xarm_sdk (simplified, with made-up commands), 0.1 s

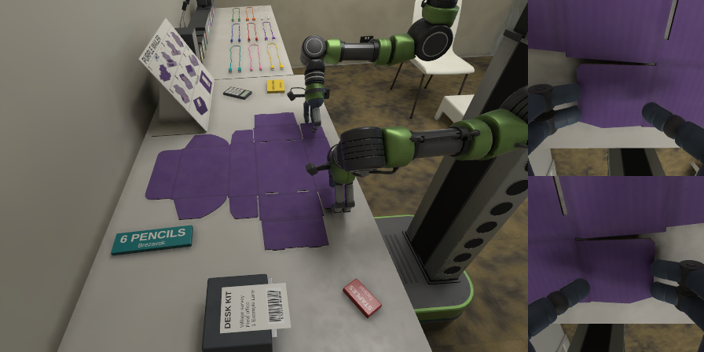R 425 -155 20, 0 8 -100, 0 -100 -8, 53, tips 0 -32 129, 12 38 133, -12 38 133. L 425 161 20, 0 -8 -100, 0 -100 8, 53, tips 0 32 129, 12 -38 133, -12 -38 133. Base. Camera 620 660 571, -2 -73 -68, -100 6 -3
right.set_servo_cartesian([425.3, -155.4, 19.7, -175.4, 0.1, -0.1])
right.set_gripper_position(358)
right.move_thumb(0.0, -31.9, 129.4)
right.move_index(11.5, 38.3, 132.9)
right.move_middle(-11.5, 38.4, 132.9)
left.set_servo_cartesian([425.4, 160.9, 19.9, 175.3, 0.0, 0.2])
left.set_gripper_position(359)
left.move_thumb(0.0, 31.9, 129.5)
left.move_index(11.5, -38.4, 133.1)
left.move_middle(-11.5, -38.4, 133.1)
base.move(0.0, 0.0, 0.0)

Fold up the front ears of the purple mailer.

right.set_servo_cartesian([424.5, -139.0, 46.2, -173.6, 0.4, -0.1])
right.set_gripper_position(255)
right.move_thumb(0.0, -32.2, 129.6)
right.move_index(11.5, 28.0, 130.0)
right.move_middle(-11.5, 26.4, 129.9)
left.set_servo_cartesian([424.0, 143.9, 46.4, 173.8, 0.2, 0.2])
left.set_gripper_position(260)
left.move_thumb(0.0, 31.7, 129.5)
left.move_index(11.5, -27.4, 130.1)
left.move_middle(-11.5, -27.9, 130.2)
base.move(-0.1, 0.1, 0.0)
